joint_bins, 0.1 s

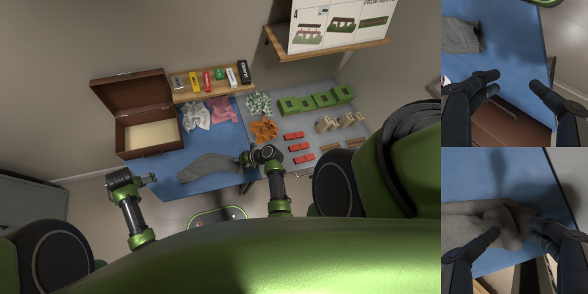R joints 16 -21 102 48 -74 90, 357 -201 32, 8 9 -99, -45 -88 -12, 41, tips 0 -30 145, 12 29 146, -12 28 147. L joints 15 -20 113 -15 -84 -88, 370 270 86, 26 -36 -90, -17 89 -41, 42, tips 0 30 145, 12 -29 147, -12 -29 146. Torso joints 756. Base. Camera 90 -14 939, 40 -10 -91, -24 -97 0

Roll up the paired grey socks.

141 127 130 135 117 119 86 128 128 128 128 129 128 128 128 128 128 128 128 128 128 128 84 128 128 128 128 128 128 128 128 128 128 128 128 128
